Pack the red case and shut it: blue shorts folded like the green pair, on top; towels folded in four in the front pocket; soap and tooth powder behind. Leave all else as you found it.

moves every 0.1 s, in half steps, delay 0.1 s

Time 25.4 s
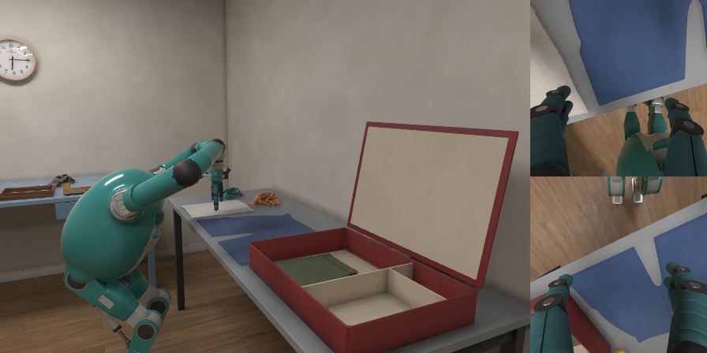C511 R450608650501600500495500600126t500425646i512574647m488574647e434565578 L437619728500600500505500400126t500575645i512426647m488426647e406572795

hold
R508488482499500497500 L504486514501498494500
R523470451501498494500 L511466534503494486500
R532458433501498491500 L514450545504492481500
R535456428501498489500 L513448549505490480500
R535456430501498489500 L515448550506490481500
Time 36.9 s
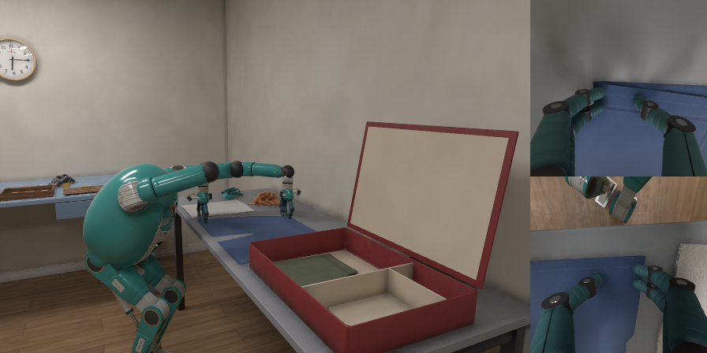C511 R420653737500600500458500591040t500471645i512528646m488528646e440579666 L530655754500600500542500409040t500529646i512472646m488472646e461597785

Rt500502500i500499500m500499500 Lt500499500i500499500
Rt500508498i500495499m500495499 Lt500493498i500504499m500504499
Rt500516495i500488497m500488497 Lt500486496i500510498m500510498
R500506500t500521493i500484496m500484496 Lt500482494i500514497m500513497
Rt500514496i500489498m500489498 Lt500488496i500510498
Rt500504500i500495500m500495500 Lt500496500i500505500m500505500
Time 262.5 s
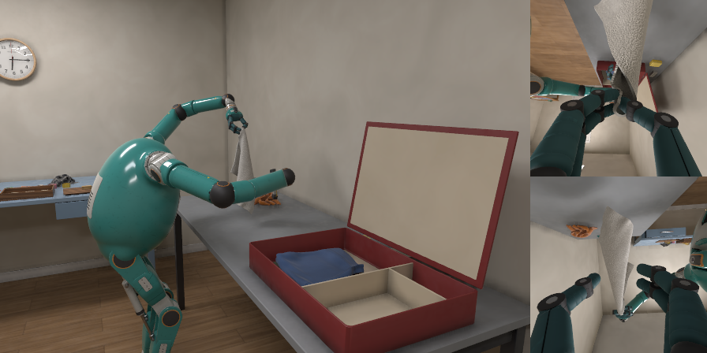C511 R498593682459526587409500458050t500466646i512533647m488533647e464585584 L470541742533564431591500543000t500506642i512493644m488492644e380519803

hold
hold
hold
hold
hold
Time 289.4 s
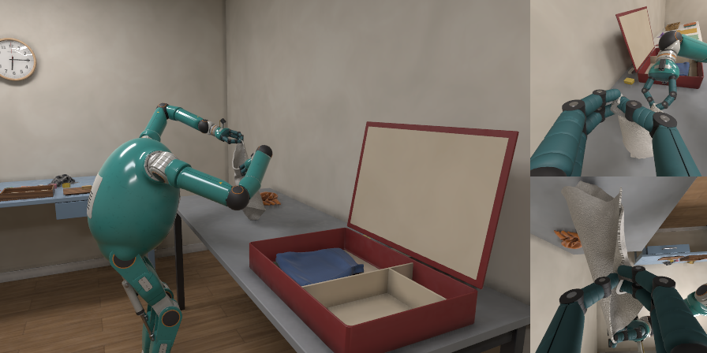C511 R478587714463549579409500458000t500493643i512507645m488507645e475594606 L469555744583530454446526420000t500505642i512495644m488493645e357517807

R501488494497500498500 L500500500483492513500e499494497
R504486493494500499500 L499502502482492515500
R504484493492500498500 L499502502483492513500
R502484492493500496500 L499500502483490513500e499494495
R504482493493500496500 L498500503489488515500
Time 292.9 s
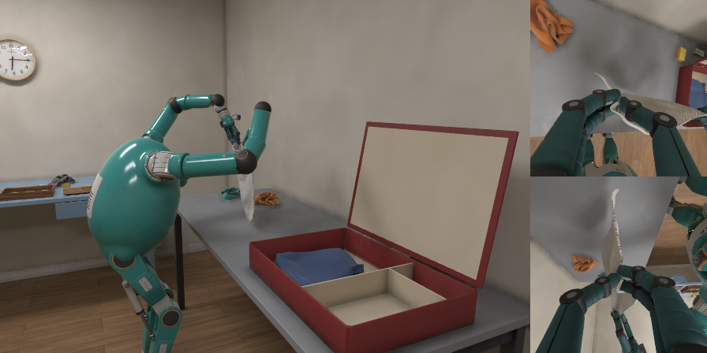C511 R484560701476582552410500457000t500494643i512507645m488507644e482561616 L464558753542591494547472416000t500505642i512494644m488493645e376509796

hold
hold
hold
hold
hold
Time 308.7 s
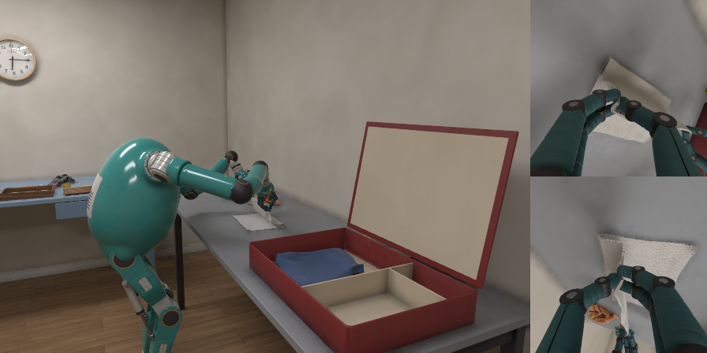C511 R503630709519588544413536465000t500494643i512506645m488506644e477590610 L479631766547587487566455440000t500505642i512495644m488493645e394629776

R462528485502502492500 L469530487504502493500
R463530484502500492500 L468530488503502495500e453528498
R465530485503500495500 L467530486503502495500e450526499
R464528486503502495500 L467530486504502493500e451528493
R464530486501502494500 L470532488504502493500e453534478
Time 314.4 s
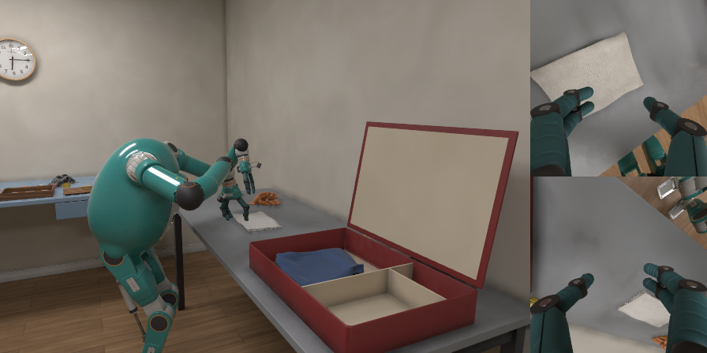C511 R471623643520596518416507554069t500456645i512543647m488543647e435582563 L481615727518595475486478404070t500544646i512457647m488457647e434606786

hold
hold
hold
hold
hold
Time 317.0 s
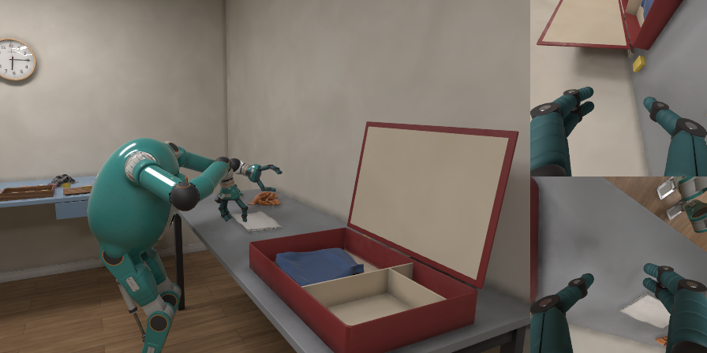C511 R471623643520596518416507554069t500456645i512543647m488543647e435582562 L510596701585518451488598514070t500544646i512457647m488457647e430596797

L440496431576560415500
L439508437575558414500
L447520451572556414500
L462530469573556417500
L484536488572552422500
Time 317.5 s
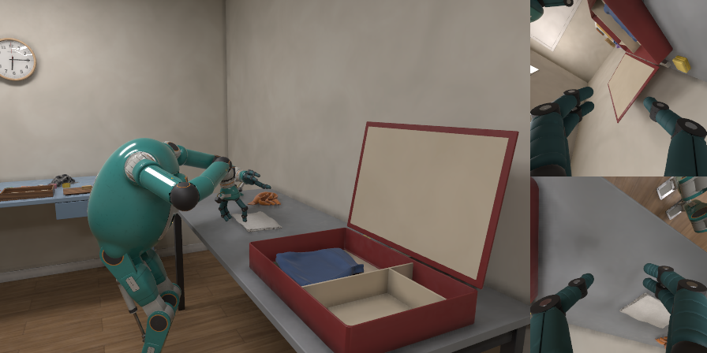C511 R471623643520596518416507554069t500456645i512543647m488543647e435582562 L494597684555505417574543552070t500544646i512457647m488457647e430586800

L508538509570548427500
L525536528567546435500
L533534542567544444500
L533530551565542452500
L527532557563542458500
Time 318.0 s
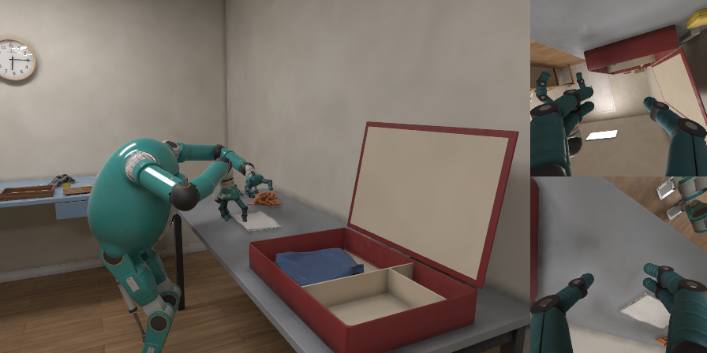C511 R471623643520596518416507554069t500456645i512543647m488543647e435582562 L497608689527535410592463513070t500544646i512457647m488457647e436571798

L519534559559542465500
L513536558557542473500
L507536560555540481500e518478480
L505534560552538486500e515488481
L501532563547536490500e515492481
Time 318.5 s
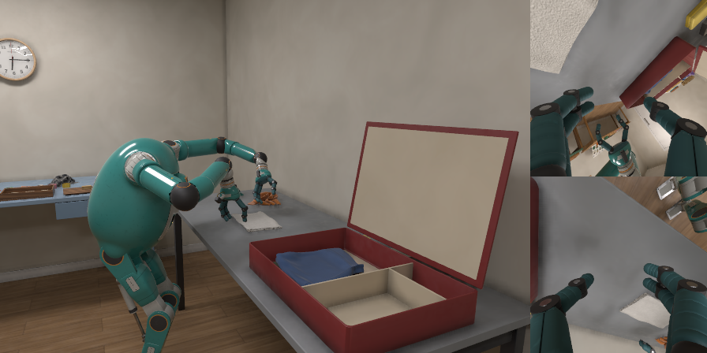C511 R471623643520596518416507554069t500456645i512543647m488543647e435582562 L501619706510573432572447455070t500544646i512457647m488457647e440564793

L501524563545534494500e515490481
L499524562543532497500e516494479
L499516557539528500500e516496479
L500508556537524500500e513494482
L500512553533520503500e512498484
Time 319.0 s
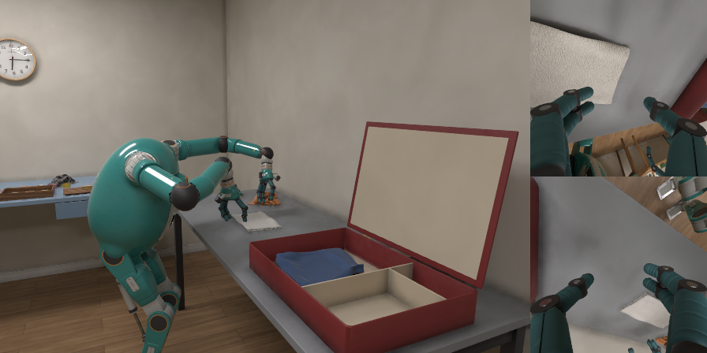C511 R471623643520596518416508554069t500456645i512543647m488543647e435582562 L502625724498593464550469419070t500544646i512457647m488457647e443562789

L500502548529518502500e510496487
L498500543526516503500e510498487
L500498537523512504500e509500489
L500496532519510504500e506498490
L499498525514508503500e505500491
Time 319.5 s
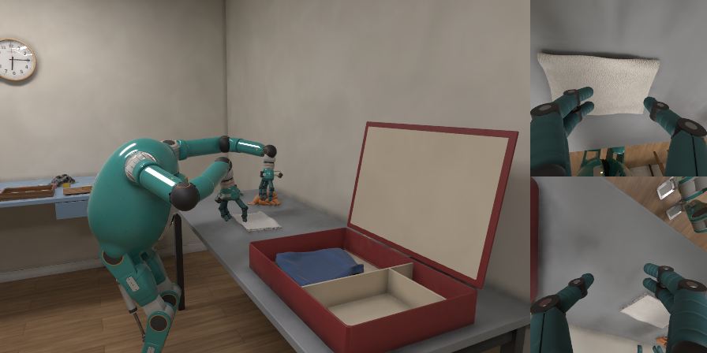C511 R471623643520596518416507554069t500456645i512543647m488543647e435582562 L502626736492599488538492408070t500544646i512457647m488457647e445562786

L501496519511504501500e503498495
L499502511508504502500
hold
L500498500
hold
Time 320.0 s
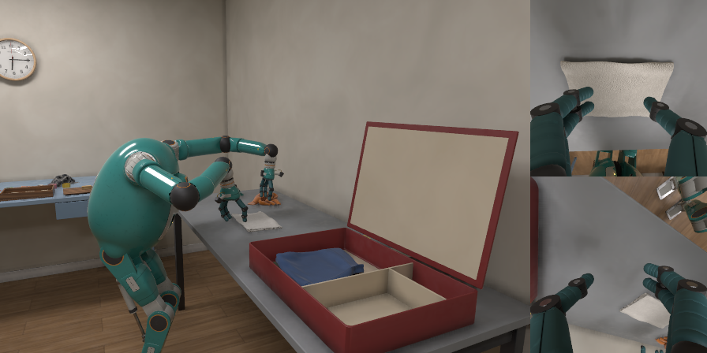C511 R471623643520596518416507554069t500456645i512543647m488543647e435582562 L502625740490599496534499406070t500544646i512457647m488457647e446561785

hold
R500506539501508503500t500499500i500501500m500501500 L500504500i500499500
R502512582500518504500t500498500i500502500m500502500 L500508500t500501500i500498500m500499500
R502514600499522506500 L501512503
R503512599499522506500i500502500m500502500 L501512503t500502500m500498500
R503512596501520505500t500499500 L500510500i500499500
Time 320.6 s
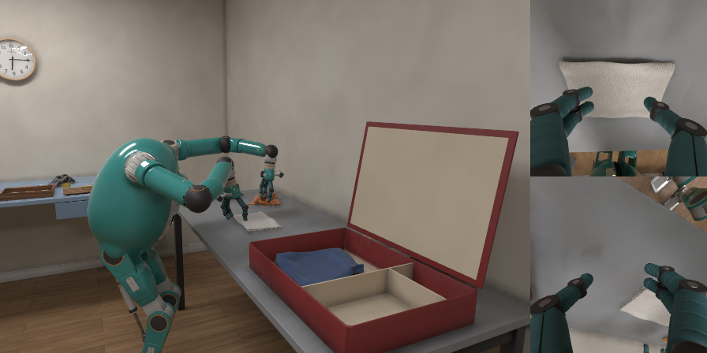C511 R471625659518597515424504564072t500454645i512544647m488544647e449589581 L502627740490599496534499406072t500545646i512456647m488457647e446562785

R501512595501520505500t500499500i500502500m500502500 L498508499t500502500i500498500m500498500
R500514597499522506500t500499500i500501500m500501500 L500510500
R502514598499522506500t500498500i500501500m500501500e537490597 L500510500500498500500m500498500
R502512598501520505500i500501500m500501500e528482592 L500510500
R503512596501520505500i500502500m500502500 L500510500t500502500i500499500
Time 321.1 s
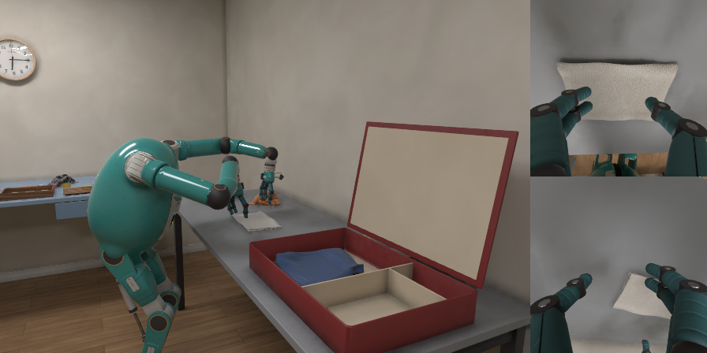C511 R472629685515598511438501578075t500453645i512546647m488546647e460589608 L502630740490599495535499406076t500547646i512454647m488454647e446564785

R501514595501520505500t500499500 L500510500
R501514595501522505500t500499500i500502500m500502500 L500512500i500498500m500498500
R503512596501522505500t500499500 L500510500
R503514592500520504500 L500510500
R500520569499514502500 L500518500
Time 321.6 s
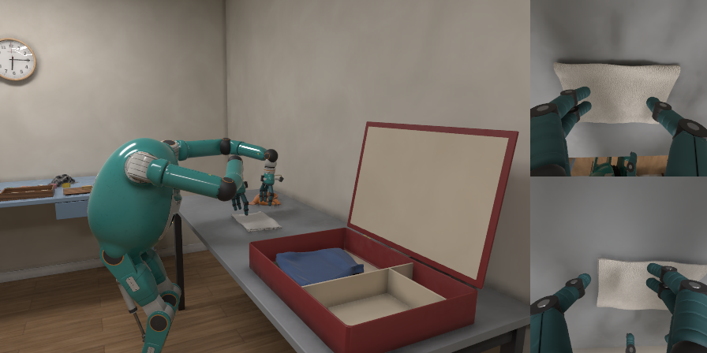C511 R472632711511599509454497589079t500452645i512548647m488548647e461590635 L502632740490599495535499406079t500549646i512453647m488452647e446565785

R500524544500508500500 L500526500
R503528532500506500500 L500532500
R503528532500506500500 L501532498
R500530532498504499500 L500532500
R500528532498504499500 L500532500
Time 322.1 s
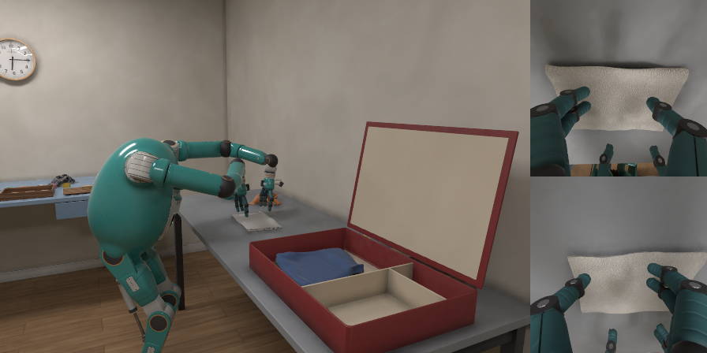C511 R473639723511599507462498592079t500451645i512548647m488548647e458591646 L502640740490599495535499406079t500549646i512452647m488452647e446569784

R500528532498506499500 L500532500
R501526531500506500500 L500530500
R501516519 L500518500
hold
R500500500500500500500
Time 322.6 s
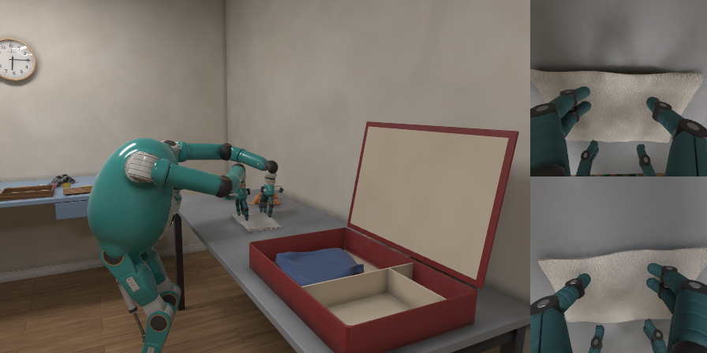C511 R473645730511599505465499594079t500451645i512548647m488548647e455593652 L502646740490599495535499406079t500549646i512452647m488452647e447572784

hold
R500500500
hold
R500506500 L500506500
R500514500 L501514498
R500518500 L502518497
R502518501 L502518497
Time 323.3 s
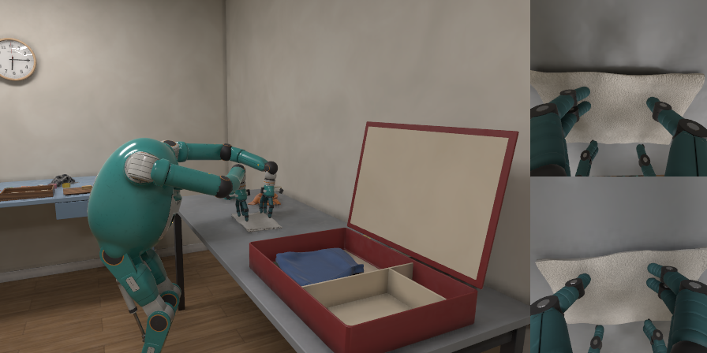C511 R473647730511599505465499594079t500451645i512548647m488548647e454594652 L502648740490599495535499406079t500549646i512452647m488452647e447573783

R502518501 L499516497
R500516500 L499516497
R499512502 L501512498
R499508502 L500510500
R500506500 L500506500
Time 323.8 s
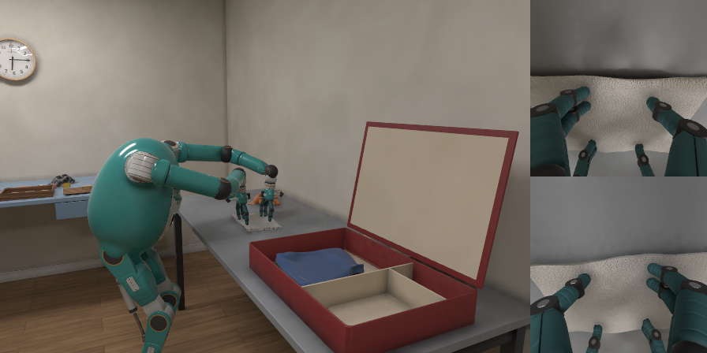C511 R473651730511599505465499594079t500451645i512548647m488548647e454595653 L502652739490599495535499406079t500549646i512452647m488452647e447575782

R500506500 L500506500
R500508500 L500506500
R500508500 L500508500
R500508500
hold
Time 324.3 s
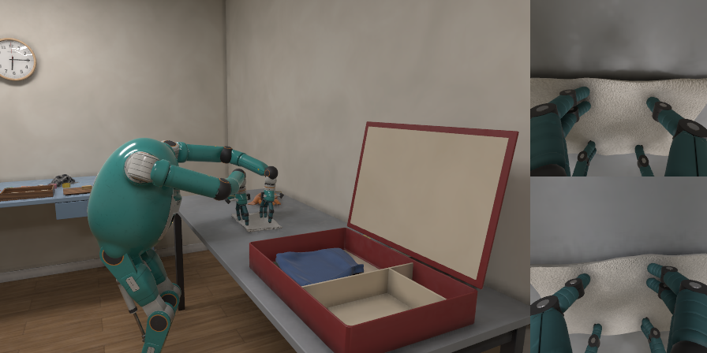C511 R473652730511599506465499594079t500451645i512548646m488548647e453596653 L502654739490599496535499406080t500549646i512452647m488452647e447576782

Lm500500499
hold
Ri500501500
L500506500
Rt500501500i500499500 L500508500m500501500
Rt500507500i500494500m500495500 Lt500493499i500506500m500507500
Rt500514499i500489500m500490499 Lt500484499i500513500m500513500
Rt500519499i500485500m500486499 Lt500479497i500517499m500517499
Rt500519498i500483499m500485499 Lt500483498i500516499m500515499
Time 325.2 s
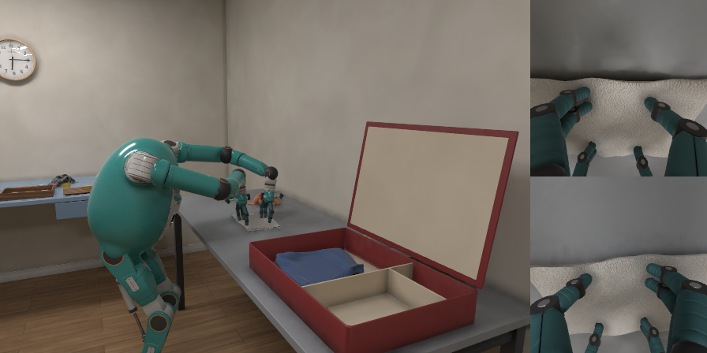C511 R473652730511599506465498594066t500459645i512543646m488542646e453596653 L502654739490599496535500406064t500539645i512457646m488459646e447576782

Li500513499m500511499
Rt500506499 Lt500496500i500508500m500507500
Rt500498501i500498501m500500501 Lt500502501i500502501m500501501
Rt500489502i500506502m500507501 Lt500510502i500493502m500493501
Rt500485502i500511502m500511501 Lt500515502i500488502m500488501
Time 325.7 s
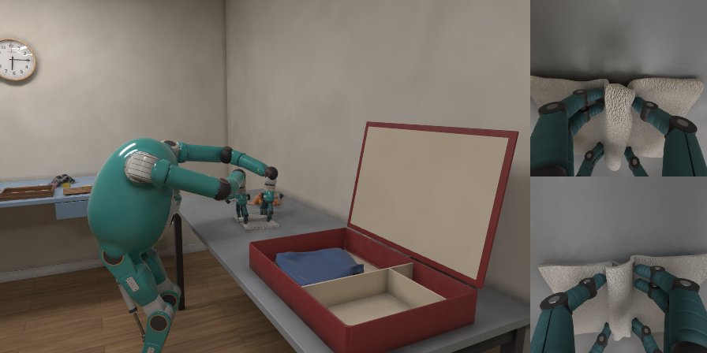C511 R473652730511599506465498594041t500472644i512530645m488530646e453596653 L502654739490599496535499406040t500528644i512470645m488471646e447576782

Rt500486501i500512501m500511500 Lt500514501i500488501m500487500
Rt500488501i500512501m500510500 L501506503t500511500i500488501m500489500
Rt500491501i500510501m500507500 Lt500508500i500490501m500492500
Rt500494500m500505500 Li500491501
Rt500497500i500502500m500502500 Lt500502500i500497500m500498500
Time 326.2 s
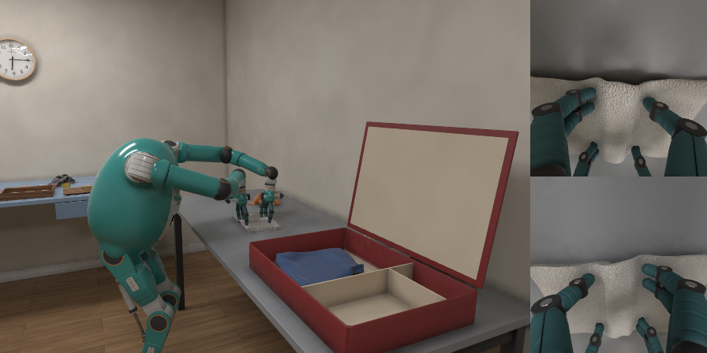C511 R473652730511599506465498594070t500455646i512542646m488543647e454596653 L502654739491599496535499406071t500545645i512459646m488457646e447576782

Rt500511499i500492500m500492500 Lt500489500i500508500m500508500
Rt500523497i500483498m500483498 Lt500477497i500517498m500517498
Rt500531493i500475496m500476496 Lt500469493i500524496m500524496
Rt500525494i500478496m500479496 Lt500476494i500522497m500520497
Rt500513497i500485498m500486498 Lt500488498m500513499
